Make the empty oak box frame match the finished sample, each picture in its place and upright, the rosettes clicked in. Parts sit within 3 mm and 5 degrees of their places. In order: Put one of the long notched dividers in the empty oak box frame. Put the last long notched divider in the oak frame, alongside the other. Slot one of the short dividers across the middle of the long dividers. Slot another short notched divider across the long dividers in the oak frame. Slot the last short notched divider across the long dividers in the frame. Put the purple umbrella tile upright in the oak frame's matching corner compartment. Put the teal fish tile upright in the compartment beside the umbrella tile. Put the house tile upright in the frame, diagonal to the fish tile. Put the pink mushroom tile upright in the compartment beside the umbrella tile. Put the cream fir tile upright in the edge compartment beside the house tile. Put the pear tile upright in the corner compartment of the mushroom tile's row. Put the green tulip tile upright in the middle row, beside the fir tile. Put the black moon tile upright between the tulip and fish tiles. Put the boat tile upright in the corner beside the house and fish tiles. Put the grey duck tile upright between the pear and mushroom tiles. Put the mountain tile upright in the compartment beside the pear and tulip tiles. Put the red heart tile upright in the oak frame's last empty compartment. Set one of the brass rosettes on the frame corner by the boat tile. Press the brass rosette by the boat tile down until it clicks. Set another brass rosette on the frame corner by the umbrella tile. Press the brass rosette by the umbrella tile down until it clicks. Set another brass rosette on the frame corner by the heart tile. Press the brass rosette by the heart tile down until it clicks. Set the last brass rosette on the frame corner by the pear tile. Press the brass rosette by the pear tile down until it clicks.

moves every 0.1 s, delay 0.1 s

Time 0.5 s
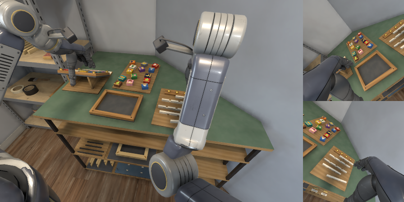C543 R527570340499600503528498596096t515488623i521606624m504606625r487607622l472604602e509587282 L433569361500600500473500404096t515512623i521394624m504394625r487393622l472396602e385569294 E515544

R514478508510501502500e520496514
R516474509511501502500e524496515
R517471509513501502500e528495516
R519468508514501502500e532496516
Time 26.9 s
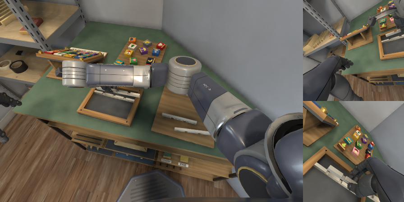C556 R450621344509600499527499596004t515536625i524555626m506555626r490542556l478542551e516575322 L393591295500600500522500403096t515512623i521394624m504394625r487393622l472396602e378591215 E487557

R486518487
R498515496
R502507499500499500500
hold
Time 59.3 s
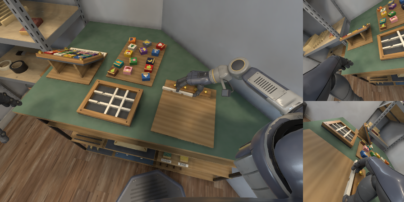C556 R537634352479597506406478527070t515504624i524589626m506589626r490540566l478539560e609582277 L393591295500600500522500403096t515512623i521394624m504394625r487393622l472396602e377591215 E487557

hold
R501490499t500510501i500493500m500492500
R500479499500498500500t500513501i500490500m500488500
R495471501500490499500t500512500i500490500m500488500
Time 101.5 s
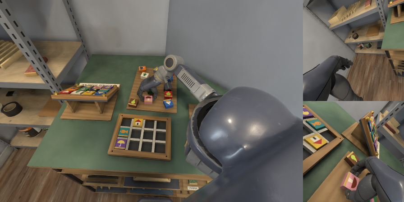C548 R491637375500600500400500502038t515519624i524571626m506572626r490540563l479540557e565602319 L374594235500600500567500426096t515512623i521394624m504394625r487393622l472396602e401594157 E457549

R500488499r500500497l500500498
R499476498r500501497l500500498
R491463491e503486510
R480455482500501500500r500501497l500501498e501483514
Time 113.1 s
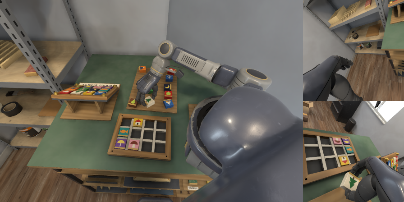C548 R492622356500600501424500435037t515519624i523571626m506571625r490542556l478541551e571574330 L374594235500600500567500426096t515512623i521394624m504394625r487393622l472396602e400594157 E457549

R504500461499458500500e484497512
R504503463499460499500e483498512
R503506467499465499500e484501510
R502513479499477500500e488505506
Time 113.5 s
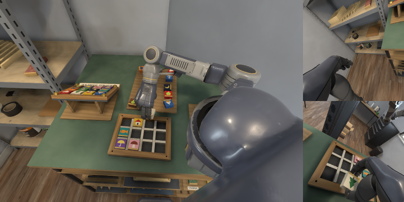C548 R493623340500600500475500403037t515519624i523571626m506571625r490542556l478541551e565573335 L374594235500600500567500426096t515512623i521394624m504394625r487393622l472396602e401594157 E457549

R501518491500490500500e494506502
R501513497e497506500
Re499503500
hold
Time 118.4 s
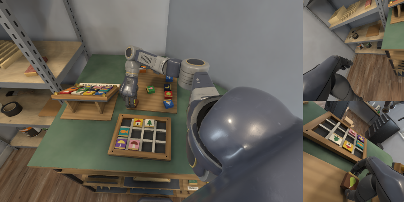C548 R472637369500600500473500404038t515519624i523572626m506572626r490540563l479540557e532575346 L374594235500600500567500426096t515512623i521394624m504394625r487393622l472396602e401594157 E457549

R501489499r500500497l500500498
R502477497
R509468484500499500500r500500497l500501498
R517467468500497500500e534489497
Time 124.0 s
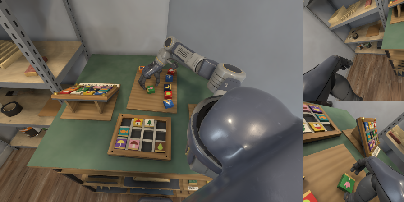C548 R494632394500600500404500474056t515511625i524582626m506582625r490540566l479539560e557576339 L374594235500600500567500426096t515512623i521394624m504394625r487393622l472396602e401594157 E457549

R500507498t500504500i500496500m500496500
R499514498i500495500m500495500
R500513498t500504500i500495500m500495500
R500507499t500504500i500494500m500495500
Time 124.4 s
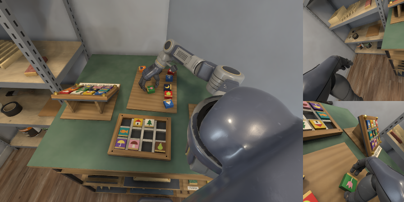C548 R494636393500600500404500474049t515514625i524578626m506578626r490540566l479539560e557577338 L374594235500600500567500426096t515512623i521394624m504394625r487393622l472396602e401594157 E457549

R501502499t500504500i500493500m500495500
Rt500504500i500493500m500495500
Rt500505500i500493500m500494500
Rt500500499i499498500m500495500
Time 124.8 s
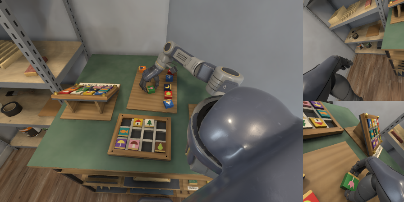C548 R494637393500600500404500474040t515517625i524571626m506572626r490540566l479539560e557578338 L374594235500600500567500426096t515512623i521394624m504394625r487393622l472396602e401594157 E457549

Rt500502499i499496499m500499499
Rt501508499i499495499m500498499r500500499l500500499
Rt501513498i499494498m500497498r500500497l500500498
Rt501515498i499493499m500496499l501500497
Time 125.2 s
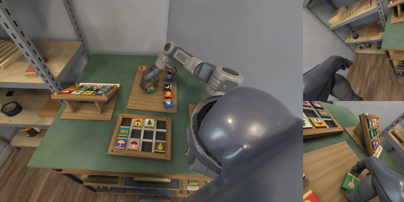C548 R494637393500600500404500474039t515517624i524570626m506571625r490540565l479539559e557578338 L374594235500600500567500426096t515512623i521394624m504394625r487393622l472396602e401594157 E457549

Ri499493498m500495499r500500497
R500498499i499492498r500500497l501501497e500495501
R500490499r500500497
R500480497r500500497l500500498
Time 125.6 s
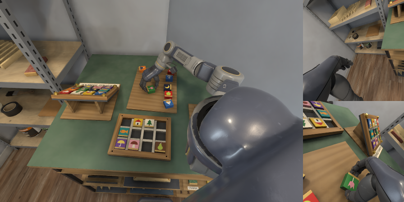C548 R494636393500600500404500474037t515518624i524570626m507571625r490540561l479539556e557578338 L374594235500600500567500426096t515512623i521394624m504394625r487393622l472396602e401594157 E457549

R500470488500495500500r500500497l500500498
R500465476500489500500
R500476459500480500500r500501498l500501498e514490495
R499491445500473500500e514497493
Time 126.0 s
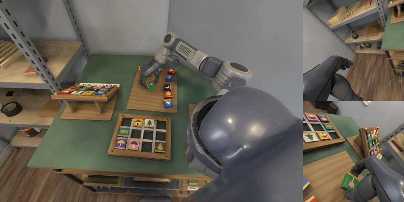C548 R494624386500600500407500462037t514518624i524570626m507571625r491540558l479540553e560573338 L374594235500600500567500426096t515512623i521394624m504394625r487393622l472396602e401594157 E457549

R499498439500471500500e511503493
R499500438499470500500r499501499l500501499e509504493
R499501438499470500500e505503496
R498500438499470500500e502503498
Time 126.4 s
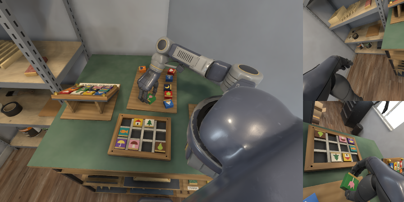C548 R493623360500600501433501426037t514518624i524570626m507571625r490541557l479541552e566573334 L374594235500600500567500426096t515512623i521394624m504394625r487393622l472396602e401594157 E457549

R499500438499469500500m499495498r500501499l500501499e500504499
R499501439499470500500e495504502
R499504444499473500500e491505504
R499508452499477500500e489505505
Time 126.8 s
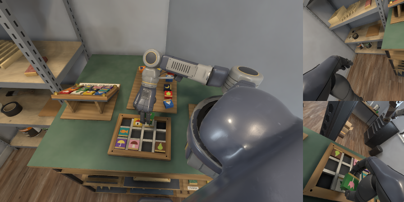C548 R492623333500600501472501404037t514518624i524570626m506570625r490542556l478542551e567574334 L374594235500600500567500426096t515512623i521394624m504394625r487393622l472396602e401594157 E457549

R500513471499485500500
R500515488
R500511497
hold
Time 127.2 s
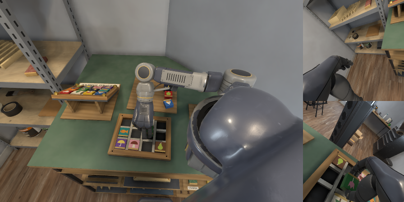C548 R492629323500600500490500401037t514518624i523570626m506570625r490542556l478542551e565577334 L374594235500600500567500426096t515512623i521394624m504394625r487393622l472396602e401594157 E457549

R501500500500500500500
hold
R500500499
R500503498499501500500
R501507498
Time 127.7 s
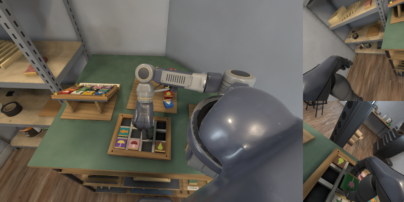C548 R492630323500600500490500401037t514518624i523570626m506570625r490542556l478542551e564578334 L374594235500600500567500426096t515512623i521394624m504394625r487393622l472396602e401594157 E457549

R501508499499501500500
R501507499
R501505499
R501504499
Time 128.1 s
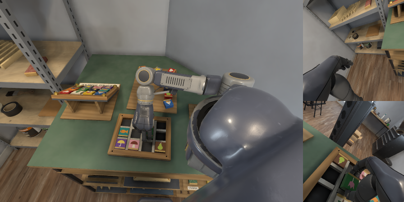C548 R492633322500600498489498401037t514518624i523570626m506570625r490542556l478542551e564580333 L374594235500600500567500426096t515512623i521394624m504394625r487393622l472396602e401594157 E457549

hold
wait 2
Rt500507499i500496499m500498499
R500498500t501500500i500499500m500499500
Rt500498500i500501500m500501500
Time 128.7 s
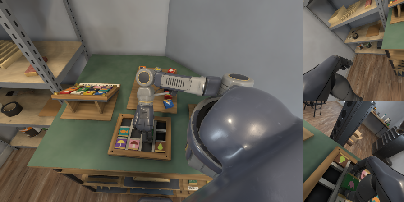C548 R492634322500600498489498401038t514518624i524570626m506571625r490542556l478542551e564581333 L374594235500600500567500426096t515512623i521394624m504394625r487393622l472396602e401594157 E457549

R501498499t500497500i500503500m500503500
R501496499t500497500i500504500m500504500
R501494499t500493500i500511500m500509500r500499502l500499501
R501487499t500496500m500509500r500497503l501497503
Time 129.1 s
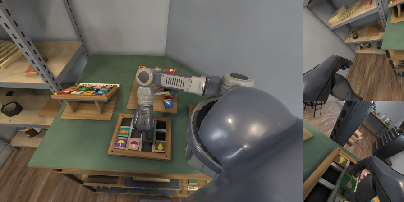C548 R492633322500600498489499401044t514514624i524573626m506573625r490542556l478542551e564580333 L374594235500600500567500426096t515512623i521394624m504394625r487393622l472396602e401594157 E457549

R502480503500503500500t500498500r500499506l500499504e501488503
R507479520501512500500r500499504l500499503
R514482538501523500500t501501500r500500503l500501504
R519490551500531500500r500500502l501499504e522495485
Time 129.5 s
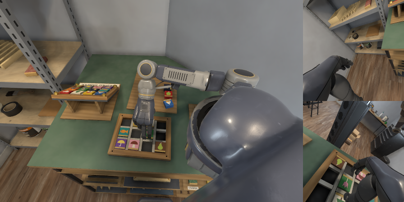C548 R493626326500600499481499402057t514510624i524582626m506582625r490540561l478540555e567576333 L374594235500600500567500426096t515512623i521394624m504394625r487393622l472396602e401594157 E457549

R522497558500536500500r500500502l501499504e520496485
R522500561500537500500r500500502e516498487
R522500561501537500500r500500502e511499490
R521499560501537500500r500500502e507498494
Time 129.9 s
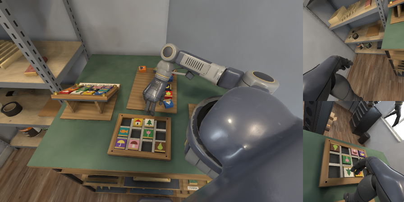C548 R502623351500600498434499425056t515511624i524582626m506582625r490540564l479539559e575574327 L374593235500600500567500426096t515512623i521394624m504394625r487393622l472396602e400593157 E457549

R522500560501537499500e504497497
R522500560502537499500e501497500
R521501560502537499500e498497503
R518507554501533500500e494500506
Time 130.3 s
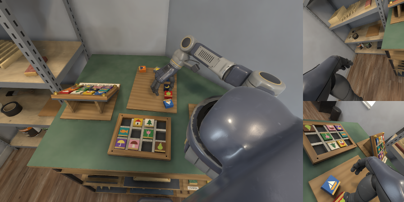C548 R512623378500600499404500472056t515511624i524582626m506582625r490540566l479539559e577573325 L374594235500600500567500426096t515512623i521394624m504394625r487393622l472396602e400593157 E457549

R515514544501527500500e493504505
R508519525501516499500
R502520508501506499500
R499512500
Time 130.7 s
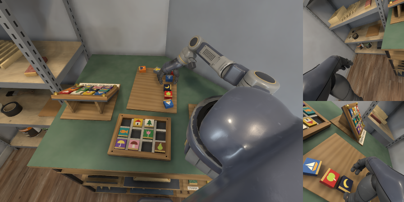C548 R519629397500600499401500512056t515511624i524582626m506582625r490540566l479539559e575575327 L374594235500600500567500426096t515512623i521394624m504394625r487393622l472396602e400594157 E457549

hold
hold
R500500499
R500501499t500504500i500496500m500496500
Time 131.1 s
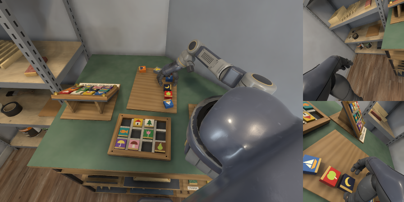C548 R519632397500600500401500513056t515511624i524582626m506582625r490540566l479539559e574576327 L374594235500600500567500426096t515512623i521394624m504394625r487393622l472396602e401594157 E457549

R499507499501498500500t500505500m500495500
R499513498501496500500t500505500i500495500
R500511499t500504500i500495500m500495500
R501507499t500504500i500494500m500495500
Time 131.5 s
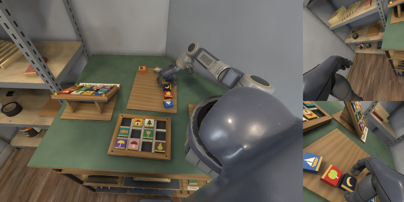C548 R518635397500600500400500510048t515515624i524578626m506578625r490540566l479539559e573578327 L374594235500600500567500426096t515512623i521394624m504394625r487393622l472396602e400594157 E457549

Rt500504500i500494500
Rt500504500i500494500m500495500
Rt500499500i500499500
Rt500501500i500498499m501500500
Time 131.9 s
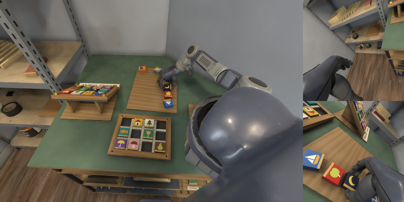C548 R518637397500600500400500509040t515518625i524572626m506573625r490540566l479539559e573579327 L374594235500600500567500426096t515512623i521394624m504394625r487393622l472396602e400594157 E457549

Rt500507499i500496499m500500499
Rt500512498i499494499m500498499r500500497l500500498
Rt501514498i499494499m500495499l501500497
Rt501512498r500500497
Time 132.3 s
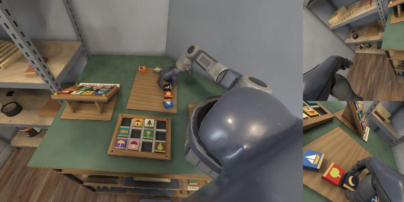C548 R518637397500600500400500509039t515519624i524572626m506573625r490540565l479539559e573579327 L374594235500600500567500426096t515512623i521394624m504394625r487393622l472396602e400594157 E457549

Ri499492498m500494498r500500497l501501497
R500498499r500500497
R500490499r500500497l500500498
R499478499t502512498i499493499m500495499r500500497l500500498e504487501
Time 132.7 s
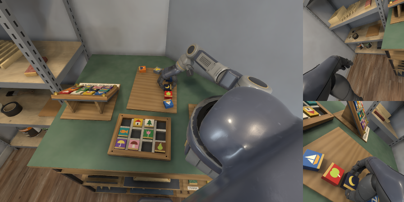C548 R518637397500600500400500509037t515519624i524571625m506572625r490540561l479540555e573579327 L374594235500600500567500426096t515512623i521394624m504394625r487393622l472396602e400594157 E457549

R495464496500503500500e508481500
R488453491500507500500r500501498l500501498e511478497
R476451484500513500500e513477494
R466454478500519501500e513474493
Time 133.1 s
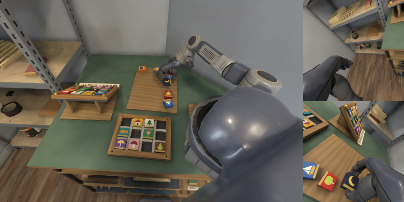C548 R515622395501600501401500514038t515519624i524571626m507572625r491540558l479540553e576572326 L374594235500600500567500426096t515512623i521394624m504394625r487393622l472396602e400594157 E457549

R461458474500522501500r499501499l500501499e511469494
R461460471499524500500
R461464468499525500500
R462468465500526501500r500502499l500501499
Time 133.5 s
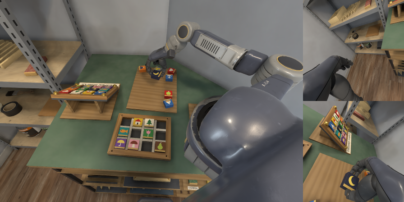C548 R499603385501600500411501545038t515519624i524571626m507572625r490541557l478541552e581557324 L374593235500600500567500426096t515512623i521394624m504394625r487393622l472396602e400593157 E457549

R466478462500527501500
R470486460499527501500e484469509
R474495457499528501500e478494519
R480509452499529501500e473512526
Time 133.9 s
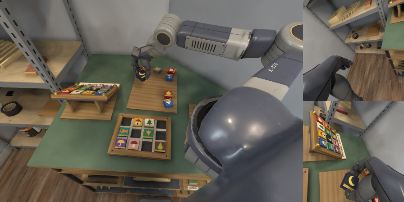C548 R484593369501600500435500576038t515519624i524571626m507572625r490543556l478542551e577540326 L374593235500600500567500426096t515512623i521394624m504394625r487393622l472396602e400593157 E457549

R487522450500529501500e465510528
R495532451500527500500
R500539452500524500500
R502542453500523500500e444509527
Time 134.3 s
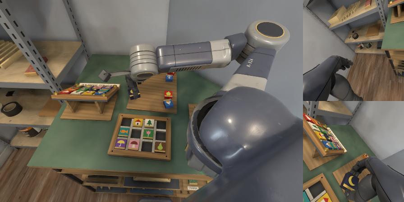C548 R478602348500600500471500596038t515519624i523571626m507572625r490543556l478542551e563544337 L374594235500600500567500426096t515512623i521394624m504394625r487393622l472396602e401594157 E457549

R503542456499522500500e437518523
R503541461499519500500e439524517
R502537470500514500500e446518510
R502529484500508499500e465512504
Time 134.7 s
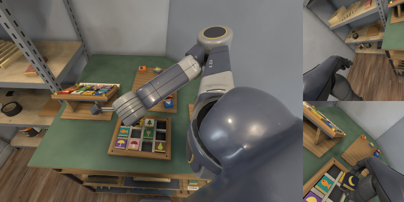C548 R478620329499600500503500600038t515519624i523571626m507572625r490543556l478542551e538551347 L374594235500600500567500426096t515512623i521394624m504394625r487393622l472396602e401593157 E457549

R502519494
R502509498
hold
hold
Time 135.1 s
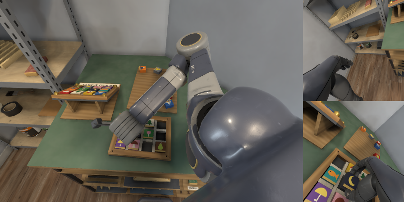C548 R479629325500600500510500600038t515519624i523571626m507572625r490543556l478542551e529556349 L374594235500600500567500426096t515512623i521394624m504394625r487393622l472396602e401594157 E457549

hold
hold
R500503501499502502500
R501507501498503503500
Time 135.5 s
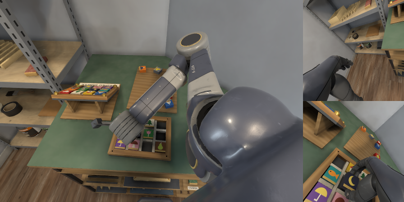C548 R479629325500600500510500599038t515519624i523571626m507572625r490543556l478542551e529556349 L374594235500600500567500426096t515512623i521394624m504394625r487393622l472396602e401594157 E457549

R502508501
R501507500
R500506499
R500504499
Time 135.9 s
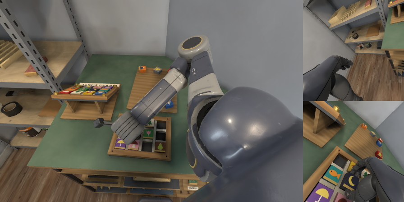C548 R478633325498600498512502599038t515519624i523571626m507572625r490543556l478542551e530558348 L374594235500600500567500426096t515512623i521394624m504394625r487393622l472396602e401594157 E457549

R501502500
hold
hold
hold
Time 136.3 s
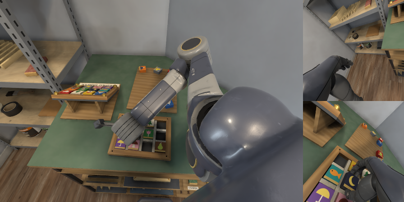C548 R478634325498600499512502599038t515519624i523571626m507572625r490543556l478542551e530559349 L374594235500600500567500426096t515512623i521394624m504394625r487393622l472396602e401594157 E457549

R501496500
R501492499t500512498i500494499
R501491499
R501491500
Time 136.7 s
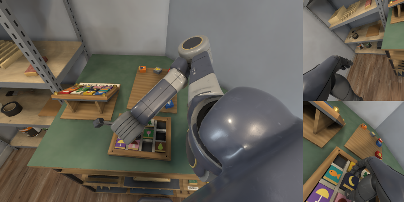C548 R478632325498600498512502599038t515519624i524571626m507572625r490543556l478542551e530558348 L374594235500600500567500426096t515512623i521394624m504394625r487393622l472396602e401594157 E457549

hold
R501498499
hold
hold
R502503499500501499500e495499500
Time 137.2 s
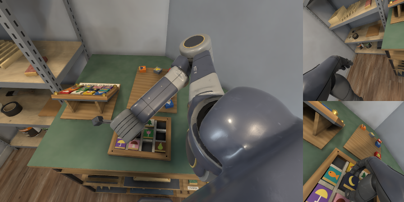C548 R478630325498600498512502599038t515519624i524571626m507572625r490543556l478542551e531557348 L374594235500600500567500426096t515512623i521394624m504394625r487393622l472396602e401594157 E457549

R502506499500501498500
R501506500500501498500
R501506500
R501506499
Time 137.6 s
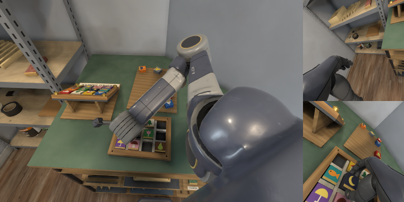C548 R479632325500600498514502599038t515519624i524571626m507572625r490543556l478542551e529557349 L374594235500600500567500426096t515512623i521394624m504394625r487393622l472396602e401594157 E457549

R501504500
R501502500
hold
Rt502513498m499495499
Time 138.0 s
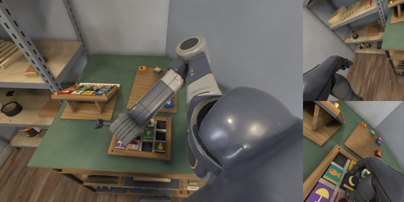C548 R479634325500600498514502599038t515519624i524571626m507572625r490543556l478542551e529559349 L374594235500600500567500426096t515512623i521394624m504394625r487393622l472396602e401594157 E457549

hold
Rt501509499i499495499m499496499
R501499499t500503500i500498500m500499500
R501498500t499499500i500501500m501501500
